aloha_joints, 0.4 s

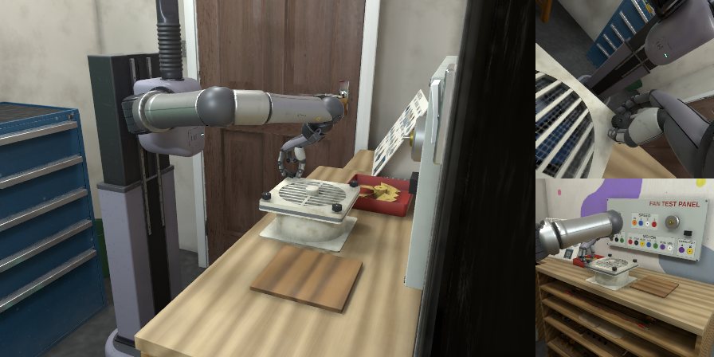R joints 101 23 76 79 -45 -100 -117, 431 -21 109, 0 1 -100, -99 13 0, 27, tips 13 20 104, 20 59 106, 6 59 106, -8 34 55. Torso joints 696. Base. Camera 778 -1035 463, -36 87 -33, 92 38 0
[1.770, 0.398, 1.331, 1.380, -0.790, -1.751, -2.045, 0.33, 0.013, 0.020, 0.104, 0.020, 0.059, 0.106, 0.006, 0.059, 0.106, -0.008, 0.034, 0.055, 0.696, 0.000, 0.000, 0.000]

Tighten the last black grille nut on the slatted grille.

[1.771, 0.405, 1.330, 1.388, -0.787, -1.743, -2.033, 0.19, 0.013, 0.025, 0.104, 0.020, 0.053, 0.106, 0.006, 0.053, 0.106, -0.008, 0.034, 0.054, 0.696, 0.000, 0.000, 0.000]
